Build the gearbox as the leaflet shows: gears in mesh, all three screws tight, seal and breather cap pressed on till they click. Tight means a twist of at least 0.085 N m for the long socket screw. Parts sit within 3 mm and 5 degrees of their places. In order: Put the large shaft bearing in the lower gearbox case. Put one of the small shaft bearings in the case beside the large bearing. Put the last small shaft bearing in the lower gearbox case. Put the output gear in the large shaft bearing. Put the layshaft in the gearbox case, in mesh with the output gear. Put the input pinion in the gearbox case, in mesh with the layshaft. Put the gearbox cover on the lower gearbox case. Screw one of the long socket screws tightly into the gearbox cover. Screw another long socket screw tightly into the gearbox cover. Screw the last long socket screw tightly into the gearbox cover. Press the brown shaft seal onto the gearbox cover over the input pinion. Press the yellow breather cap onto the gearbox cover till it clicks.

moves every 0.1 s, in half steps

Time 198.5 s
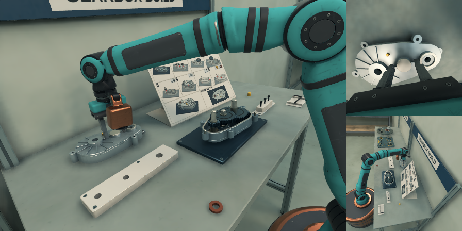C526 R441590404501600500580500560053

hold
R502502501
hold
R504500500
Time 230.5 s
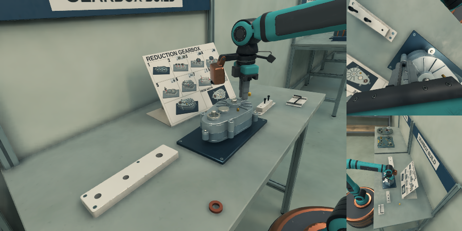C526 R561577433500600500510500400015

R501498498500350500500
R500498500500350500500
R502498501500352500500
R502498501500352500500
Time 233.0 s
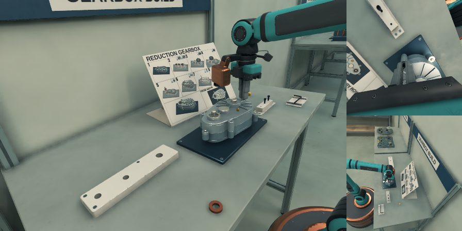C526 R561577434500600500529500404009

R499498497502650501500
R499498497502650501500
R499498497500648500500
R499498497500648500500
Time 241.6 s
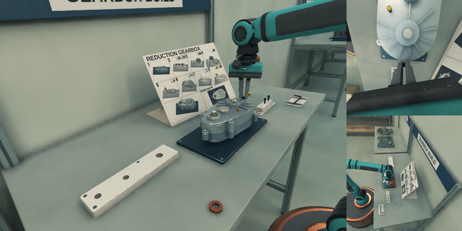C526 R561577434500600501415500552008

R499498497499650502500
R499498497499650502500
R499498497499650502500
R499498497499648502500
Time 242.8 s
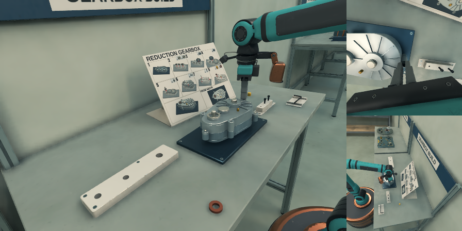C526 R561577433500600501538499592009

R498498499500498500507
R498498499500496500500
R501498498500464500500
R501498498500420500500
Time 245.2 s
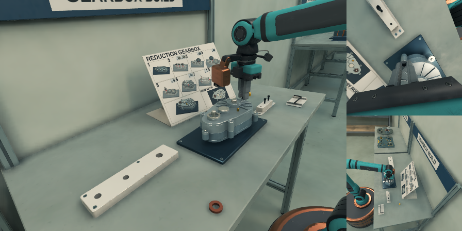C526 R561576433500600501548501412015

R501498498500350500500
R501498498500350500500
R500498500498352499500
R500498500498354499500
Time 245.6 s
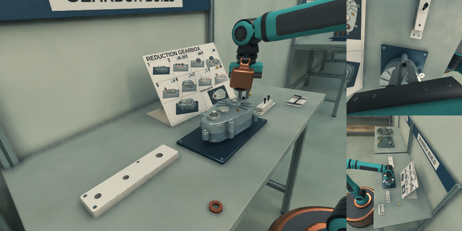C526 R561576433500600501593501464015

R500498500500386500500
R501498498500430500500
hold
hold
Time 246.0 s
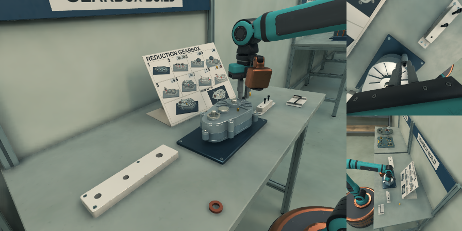C526 R561576433499600500599500514015

hold
hold
R501498498500500500485
hold
hold
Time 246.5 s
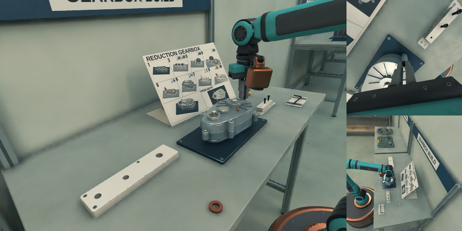C526 R561576433500600500599500514008

hold
R501498498500504500500
R501498498500536500500
R501498498500580500500
R499498497500618500500
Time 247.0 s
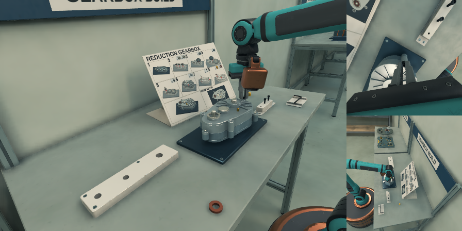C526 R561576433500600500600500491008

R499498497500640500500
R499498497500646500500
R499498497502648501500
R501498498501648503500
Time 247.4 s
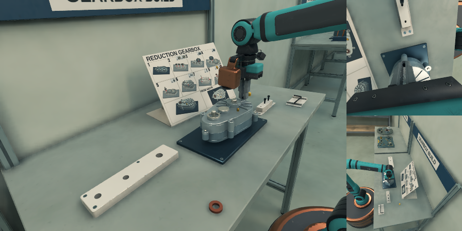C526 R561576433501600500565500424008

R501498498501650503500
R501498498501650503500
R501498498500650500500
R501496498500650500500
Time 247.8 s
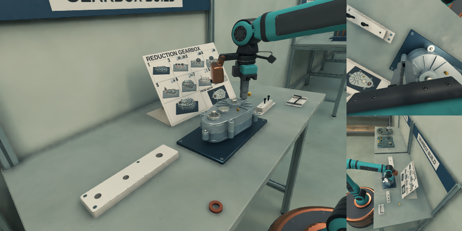C526 R561577434500600500500500400008

R501496498500650500500
R499496497500648500500
R499496497500648500500
R499496497500648500500
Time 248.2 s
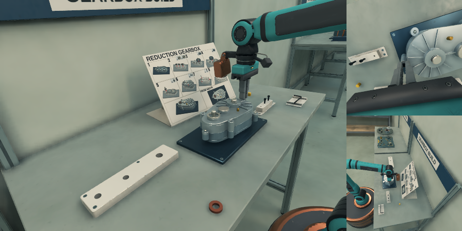C526 R561577434500600500421500438008

R499496497500650500500
R499496497500650500500
R499496497500650500500
R499496497500650500500
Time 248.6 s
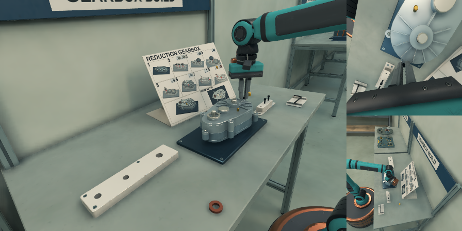C526 R561577434500600500401500515008

R499496497500648500500
R499496497500648500500
R499496497500648500500
R499496497500650500500
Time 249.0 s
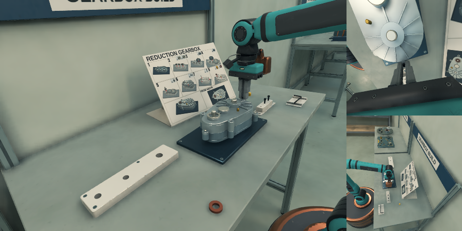C526 R561577434500600500442500581008

R499496497499650502500
R499496497499650502500
R499496497499646502500
R499496497499612502500
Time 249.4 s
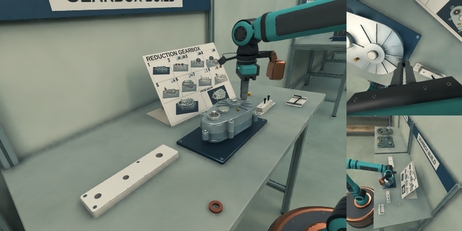C526 R561577434500600500518500598008

R499496497500570500500
hold
hold
hold
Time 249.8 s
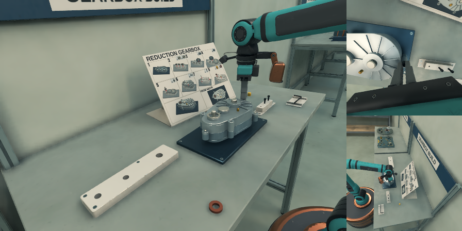C526 R561577434500600500538499592008

hold
R499496497499498502514
R499496497499498502507
hold
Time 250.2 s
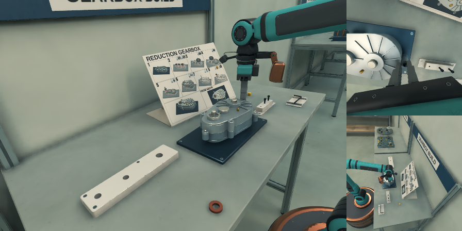C526 R561576433500600500538500593015

hold
R501498498500496500500
R501498498500464500500
R501498498500420500500
R501498498500382500500
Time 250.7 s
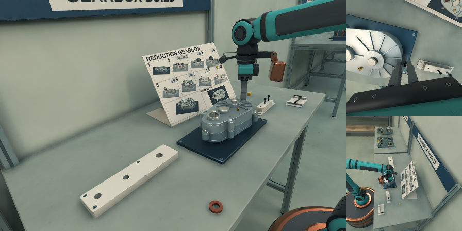C526 R561576433500600500524500597015

R501498498500360500500
R501498498502354501500
R501498498502350501500
R501498498502350501500
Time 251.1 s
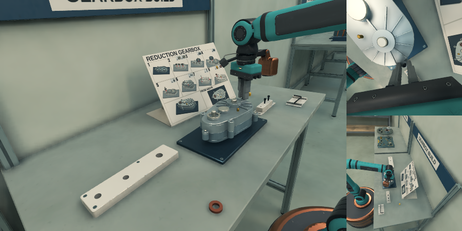C526 R560576433500600500450500587015

R503498499503350499500
R503498499502352501500
R501498498502352501500
R501498498500352500500
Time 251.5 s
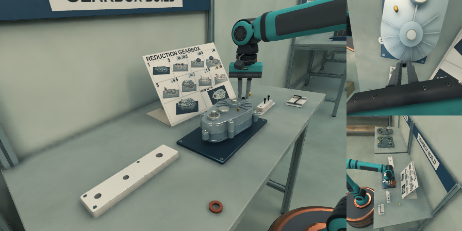C526 R561576433500600500403500524015

R501498498500350500500
R501498498500350500500
R501498498500350500500
R501498498502350501500
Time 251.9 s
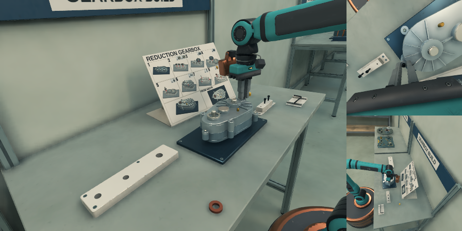C526 R561576433500600500415500447015

R501498498502350501500
R503498499500352500500
R503498499500352500500
R502498501500352500500
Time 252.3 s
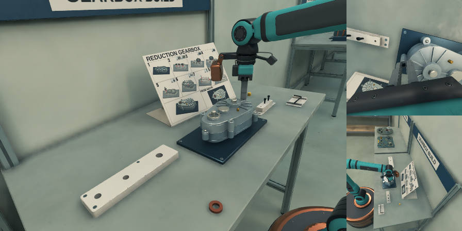C526 R561576433500600500479500402015

R500498500500350500500
R501496498500350500500
R501498498500350500500
R501498498500350500500
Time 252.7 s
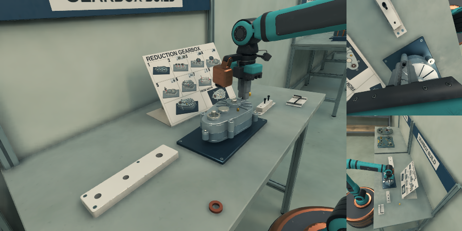C526 R561576433500600501557501418015

R501498498500350500500
R501498498500352500500
R501498498500354500500
R501498498501388498500
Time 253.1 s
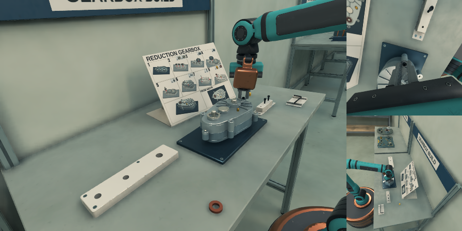C526 R561576433499600500599501483015

R500498500501430498500
hold
hold
hold
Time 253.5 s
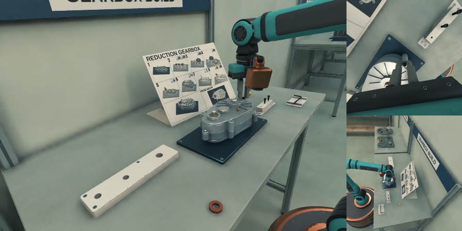C526 R560576433500600501599500514015

hold
R501498498500500500485
hold
R501498498
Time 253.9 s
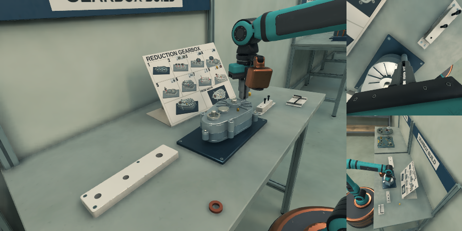C526 R561576434500600501599500514008

hold
R499498497500504500500
R499498497499538502500
R499498497499580502500
R499498497499620502500
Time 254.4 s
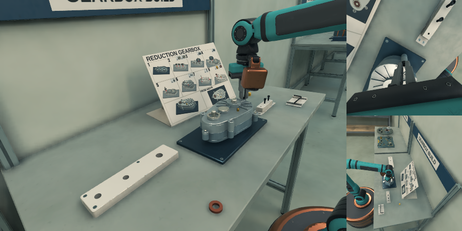C526 R561576434500600500600500491008

R499498497499640502500
R499498497499648502500
R499498497499650502500
R499498497499650502500
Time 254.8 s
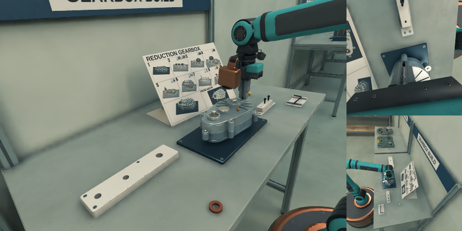C526 R561576434500600500572500431008

R499498497500650500500
R499498497502650501500
R499498497502650501500
R499498497502650501500
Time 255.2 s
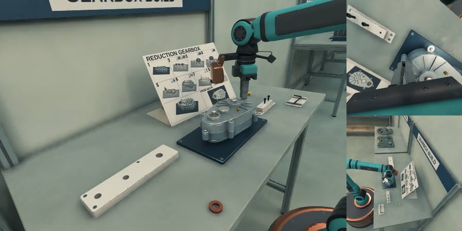C526 R561576434500600500490500400008

R499498497502650501500
R499498497502650501500
R499498497502652501500
R499498497502652501500
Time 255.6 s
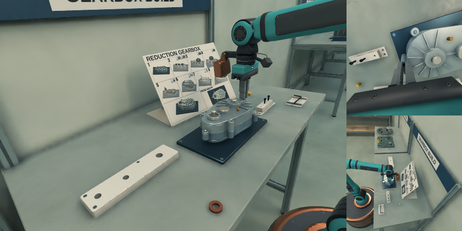C526 R561576434500600500421500438008

R499498497500652500500
R499498497499650502500
R499498497499650502500
R499498497500650500500
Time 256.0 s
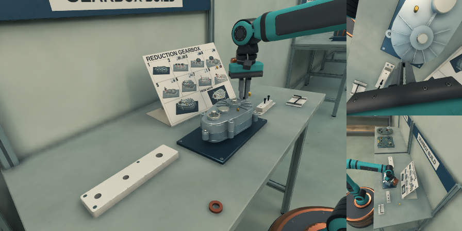C526 R561576434500600500401500514008

R499498497500650500500
R499498497500650500500
R499498497500652500500
R499498497500652500500
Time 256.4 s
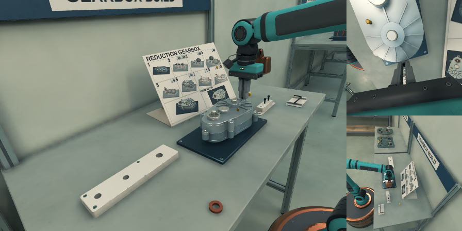C526 R561576434500600500441500581008

R499498497500652500500
R499498497500650500500
R499498497499648502500
R499498497499614502500
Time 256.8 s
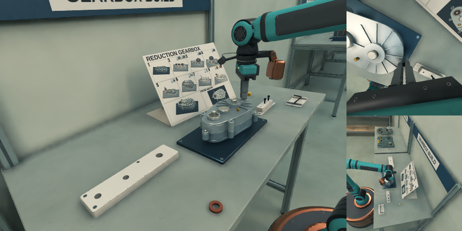C526 R561577434500600500508500600008

R499498497499570502500
hold
R499498497500512500500
hold
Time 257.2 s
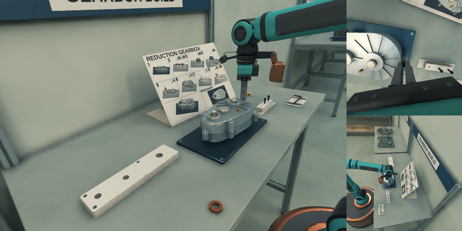C526 R561577434500600500537500593008

hold
hold
R501498498500500500500
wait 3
R501498498500500500516
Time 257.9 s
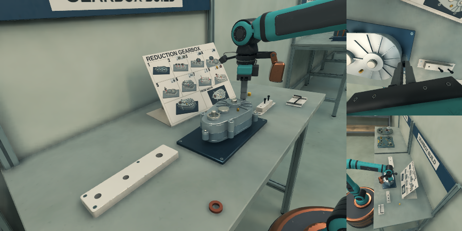C526 R561577434500600500537500593010

hold
hold
R501496498502472501500
R501494498502428501500
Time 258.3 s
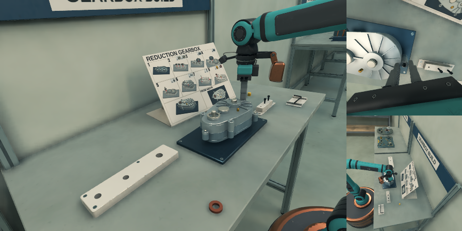C526 R561576434500600500531500595024

R499492497500386500500
R501492498500360500500
R501492498500350500500
R501492498500348500500
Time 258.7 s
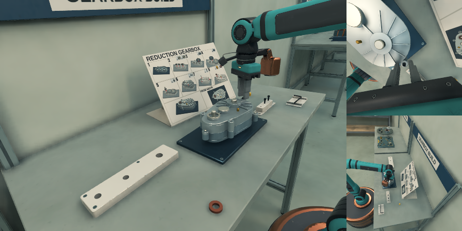C526 R561575434500600500461500592024

R502492497500346500500
R501492498500346500500
R501492498500346500500
R501492498502346501500
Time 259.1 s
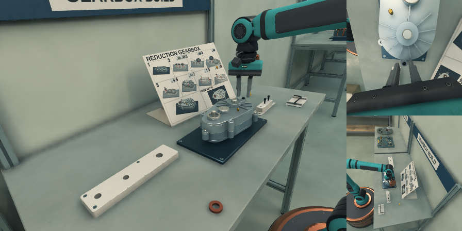C526 R561575433500600500406500533024

R501492498502346501500
R501492498502346501500
R501492498500346500500
R501492498500346500500
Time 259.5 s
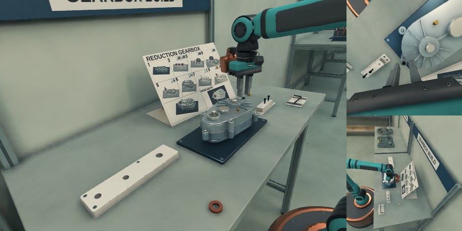C526 R560574433500600500412500453024

R503492499500346500500
R503492499500346500500
R506484502500370500500
R512474507500408500500
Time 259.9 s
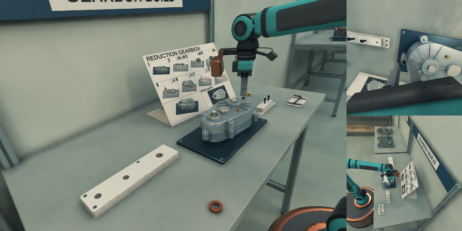C526 R561572434500600501471501404024

R534472521499442502500
R562480541499460502500
R589498561500464500500
R605516573500464500500
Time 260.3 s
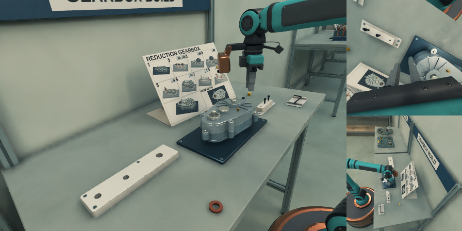C526 R570570440499600500495500400024

R610530577501464498500
R610540574501464498500
R597546564501464498500
R577550551501464498500
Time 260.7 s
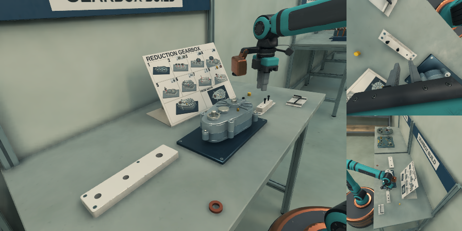C526 R586576451499600500515500401024

R553548536501470498500
R530542519501476498500
R516530508
R506516502
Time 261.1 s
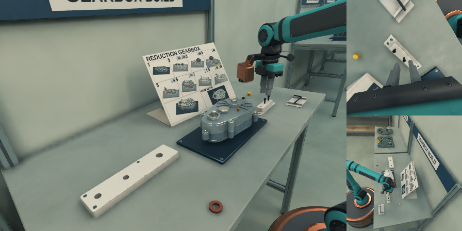C526 R591582455500600500527500404024

R503508499
R501504498500498500500
hold
hold
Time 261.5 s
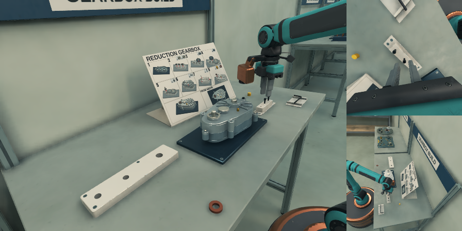C526 R591583455500600500529500404024

hold
R501510498
R502522497
R502526497
R502522497
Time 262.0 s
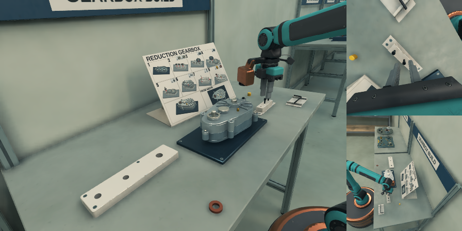C526 R591586455500600500529500404024

R501516498
R501510498
R501506498
hold
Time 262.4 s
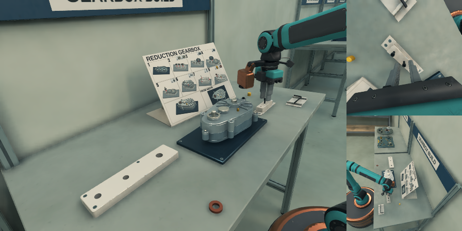C526 R591588455500600500529500404024

hold
hold
R501498498500500500476
hold
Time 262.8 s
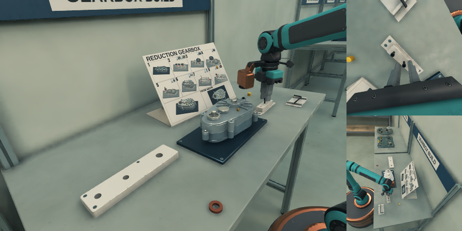C526 R591589455500600500529500404010

hold
hold
R501494498
R501476498
R499454497500498500500
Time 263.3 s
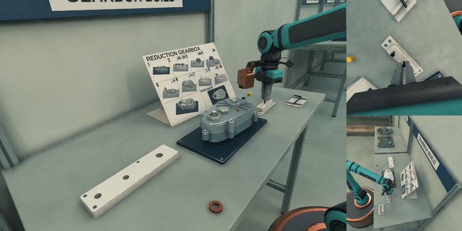C526 R591588455500600500529500404009

R493420493500488500500
R481394486500476500500
R457384471500464500500
R433392453500458500500
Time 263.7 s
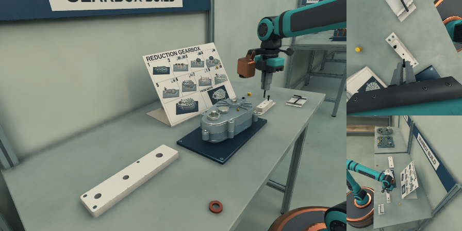C526 R589574453500600500538500407009

R407412437500454500500
R390432426500454500500
R380452420500452500500
R375466417499452502500
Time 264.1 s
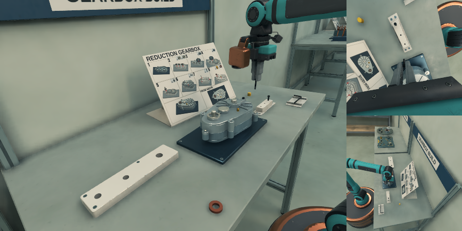C526 R573562443501600501559500419009

R372478415499450502500
R370484413499452502500
R370486413499452502500
R370486413499452502500
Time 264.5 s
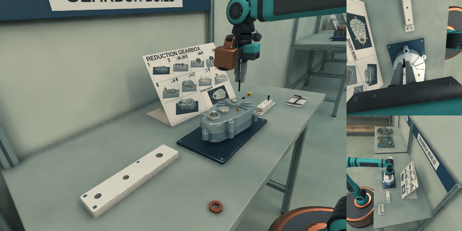C526 R553559431501600501578500437009

R371490412499450502500
R372494415497450501500
R375504417497450501500
R384514422497452501500
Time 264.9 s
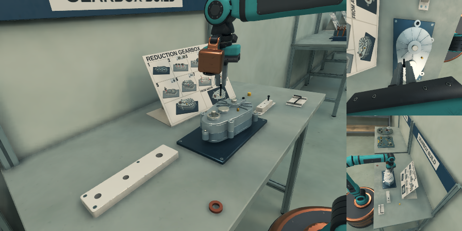C526 R533558418501600501592500460009

R402528434499452502500
R423536446499454502500
R450538466499460502500
R474534481499470502500
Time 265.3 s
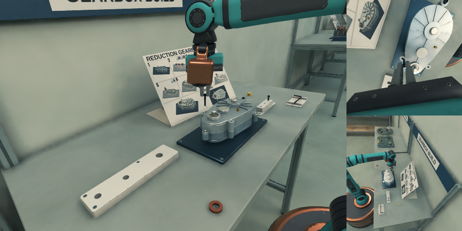C526 R520563409501600501599499484008

R491524492499482502500
R498516496
R501508498500496500500
hold
